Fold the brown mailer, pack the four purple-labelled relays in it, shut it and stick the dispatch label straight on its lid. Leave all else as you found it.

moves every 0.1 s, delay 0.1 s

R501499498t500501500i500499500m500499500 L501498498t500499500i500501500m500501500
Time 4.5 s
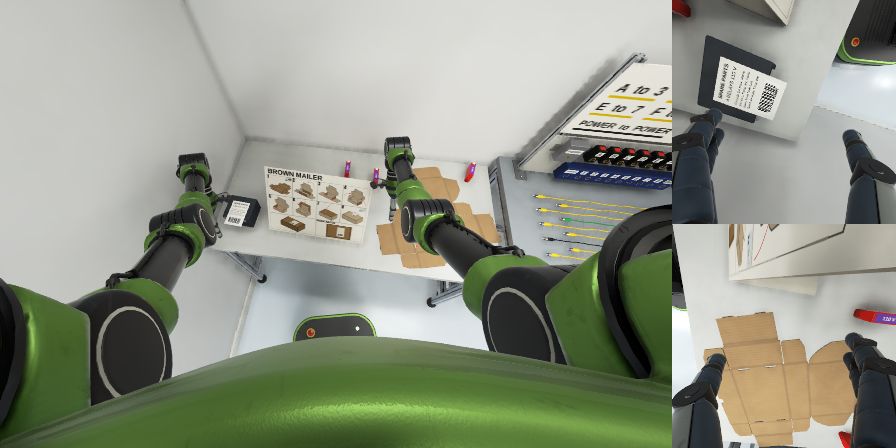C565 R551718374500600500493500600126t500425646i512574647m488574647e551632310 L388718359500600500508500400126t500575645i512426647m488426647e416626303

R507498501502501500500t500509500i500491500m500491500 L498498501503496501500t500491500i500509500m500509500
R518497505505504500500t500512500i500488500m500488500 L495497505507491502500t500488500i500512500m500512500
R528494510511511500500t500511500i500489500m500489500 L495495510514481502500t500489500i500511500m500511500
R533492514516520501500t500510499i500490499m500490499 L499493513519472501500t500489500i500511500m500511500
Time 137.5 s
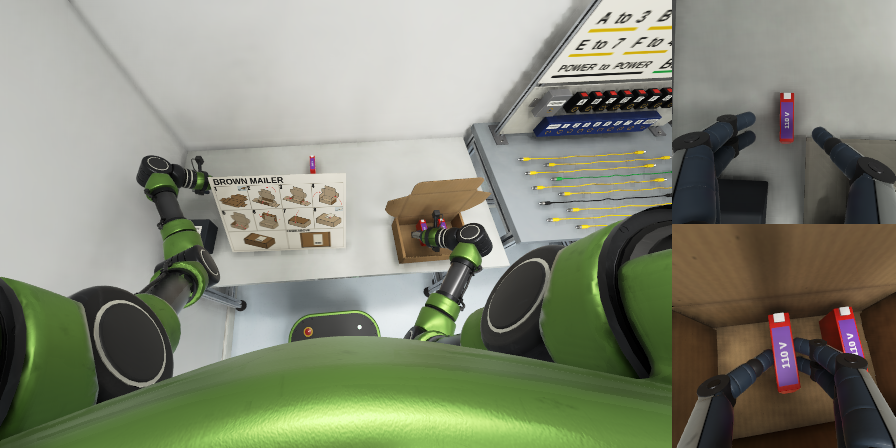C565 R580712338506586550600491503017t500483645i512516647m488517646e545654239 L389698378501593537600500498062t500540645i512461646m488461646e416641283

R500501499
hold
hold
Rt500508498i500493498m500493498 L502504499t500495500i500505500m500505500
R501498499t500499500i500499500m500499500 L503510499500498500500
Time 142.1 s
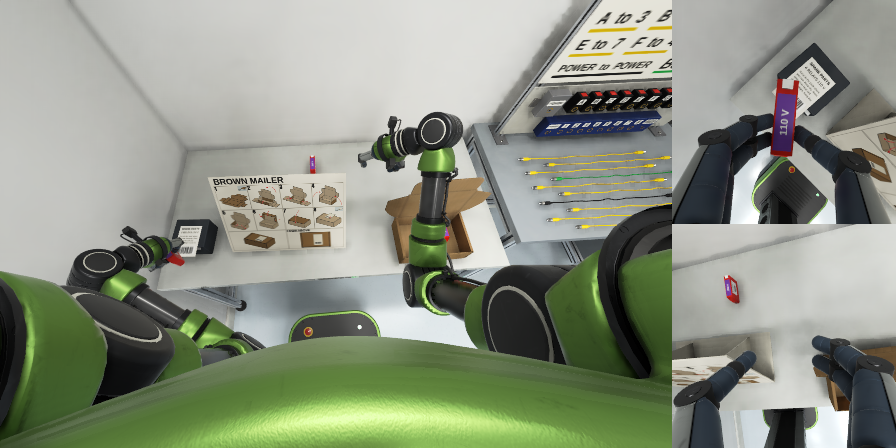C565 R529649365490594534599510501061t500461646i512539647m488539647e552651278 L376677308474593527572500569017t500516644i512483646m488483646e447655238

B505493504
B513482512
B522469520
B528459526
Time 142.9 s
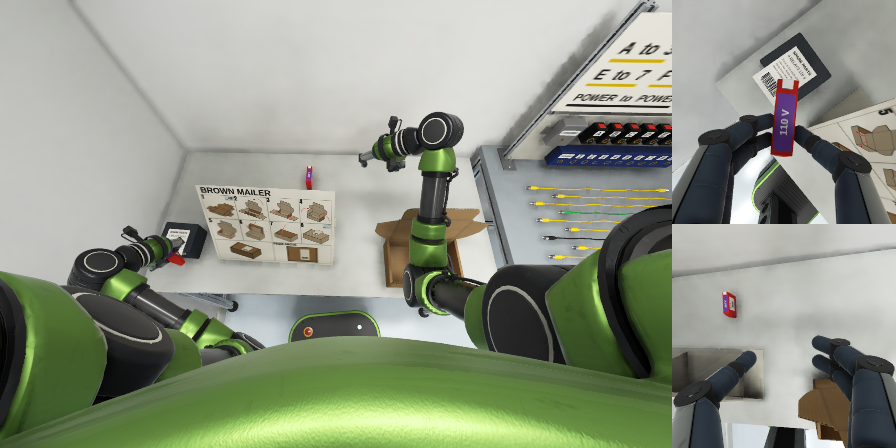C565 R529649366489594534599511501061t500461646i512539647m488539647e549651275 L376676308474593527572500569017t500517644i512483646m488483646e443655236

B520472519
B511484511
hold
hold
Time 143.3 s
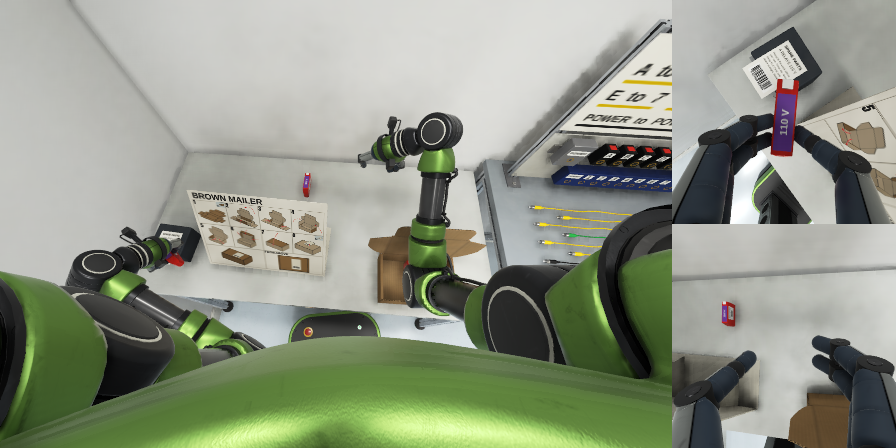C565 R529649364490594534599511501061t500461646i512539647m488539647e550651275 L375677307474593527572500569017t500517644i512483646m488483646e445655236

hold
hold
hold
hold
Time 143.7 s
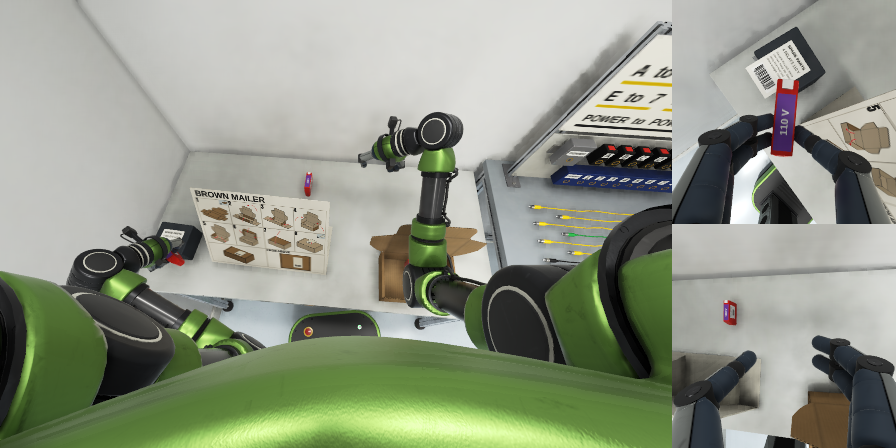C565 R530649366490593534599510501061t500461646i512539647m488539647e553651278 L377677308474593527572500569017t500517644i512483646m488483646e447655238

hold
hold
hold
hold
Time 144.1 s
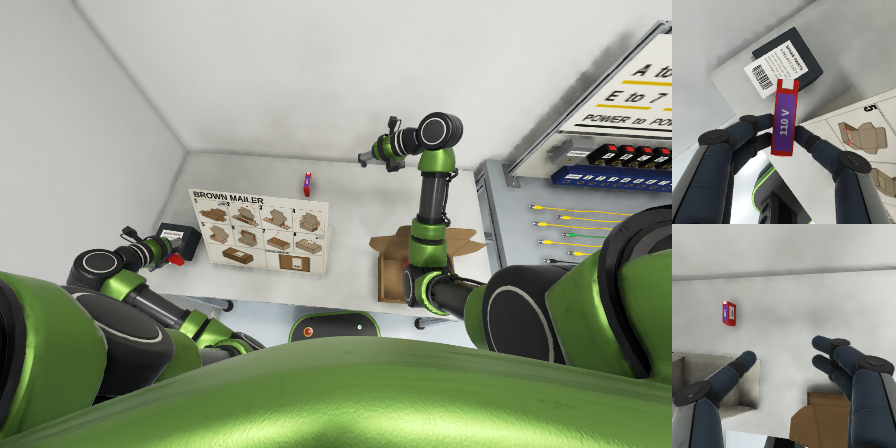C565 R529649365490594534599511501061t500461646i512539647m488539647e552651277 L376677308474593527572500569017t500517644i512483646m488483646e447655238

hold
hold
R491507504499499500500
R478515508
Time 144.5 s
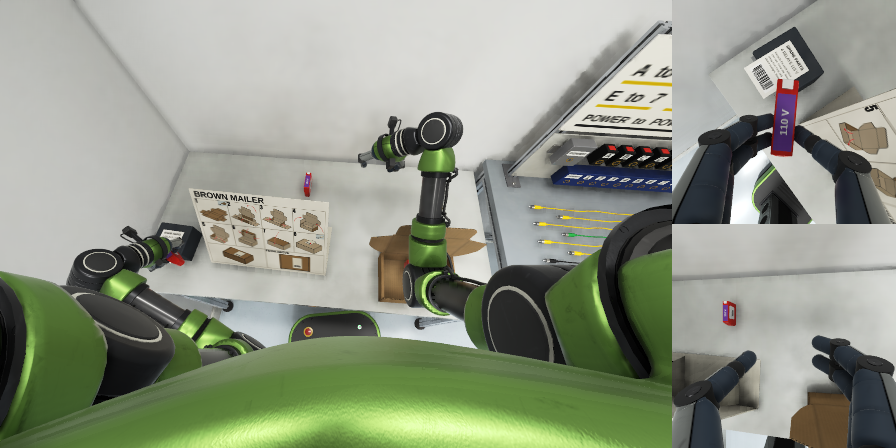C565 R529649366490594534599510501061t500461646i512539647m488539647e552651278 L376677308474593527572500569017t500517644i512483646m488483646e447655238

R460526515498499500500
R447533519497500499500
R439539522497501499500
R437542523497502499500 Li500513495
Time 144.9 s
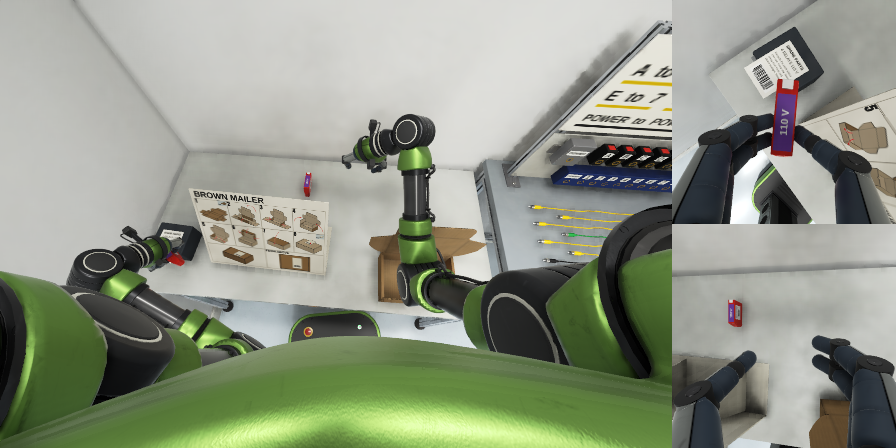C565 R516658371490595531600510501061t500461646i512539647m488539647e549650279 L376677308474593527572500569017t500517644i512483646m488483646e447655238

R438544524498503500500
R440546523499503501500
R442548522500502504500
R444551522501501506500
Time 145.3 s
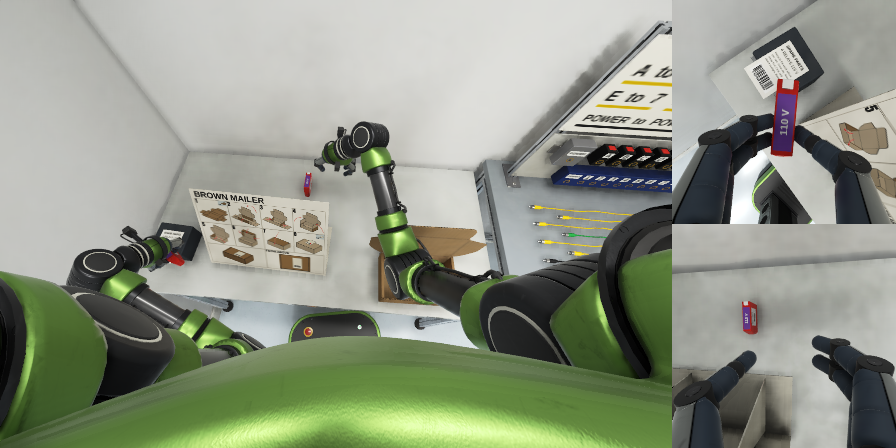C565 R495674379492596528600509498061t500461646i512539647m488539647e542648284 L376677308474593527572500569017t500517644i512483646m488483646e447655238

R446552522501501507500
R448552522500501508500
R456545519500501507500
R467535516500500505500
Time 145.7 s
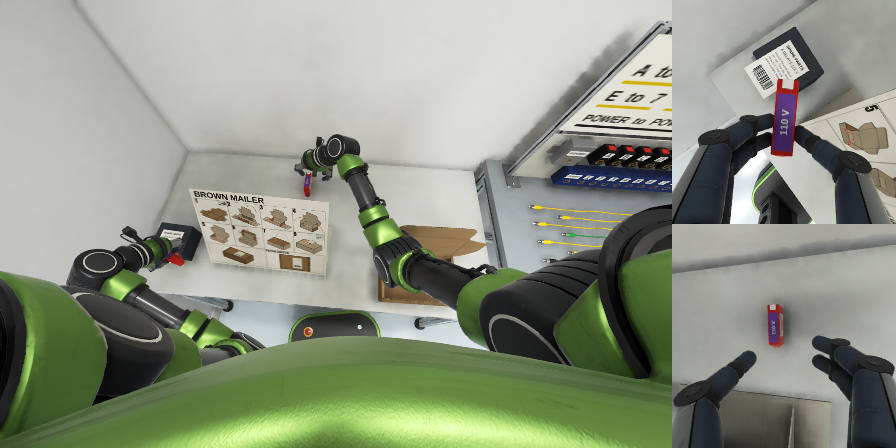C565 R477691387485595527599516497061t500461646i512539647m488539647e536644290 L376677308474593527572500569017t500517644i512483646m488483646e447655238

R481520509500500503500
R492509504
hold
hold
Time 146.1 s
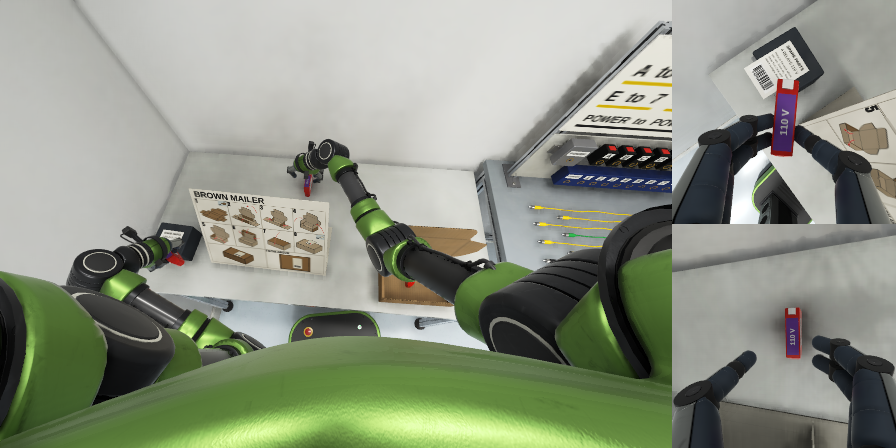C565 R470699391482595527598519497061t500461646i512539647m488539647e532640296 L376677308474593527572500569017t500517644i512483646m488483646e447655237

hold
hold
R501504500t500505500i500495500m500495500
R502510500
R503518500t500505500i500495500m500495500
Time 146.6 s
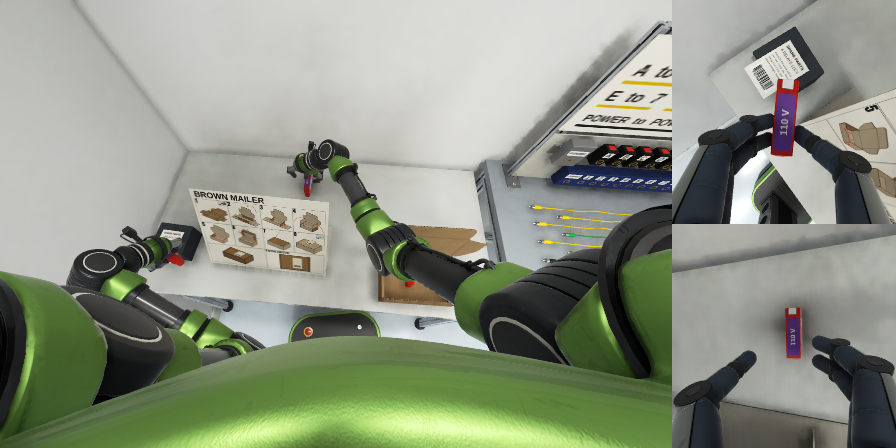C565 R470699391482595527598520497060t500461646i512538647m488538647e532640296 L376677308474593527572500569017t500517644i512483646m488483646e447655238

R503524501t500505500i500494500m500495500
R503527501t500505500i500494500m500495500
R502528501500501500500t500505500i500494500m500495500
R502524500t500506500i500494500m500495500
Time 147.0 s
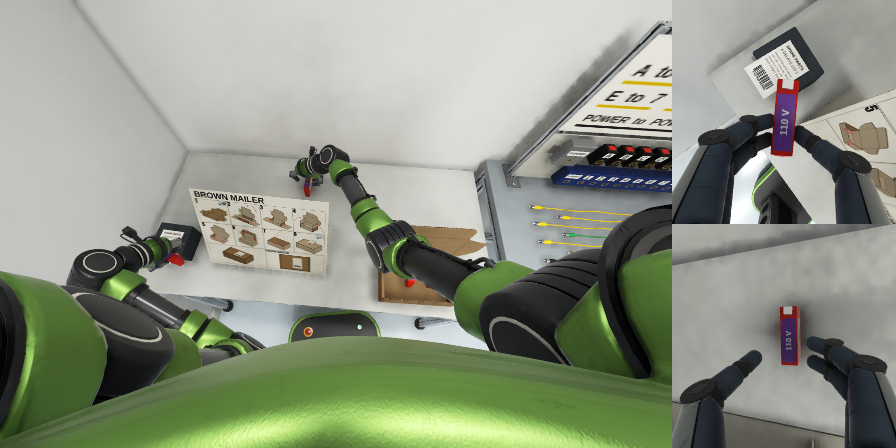C565 R470706392482595527598520497047t500468646i512531647m488532647e531638298 L376677308474593527572500569017t500517644i512483646m488483646e447655238

R502519499t500506500i500494500m500494500
R501510499t500506500i500494500m500494500
Rt500506500i500494500m500494500
Rt500506500i500494500m500494500
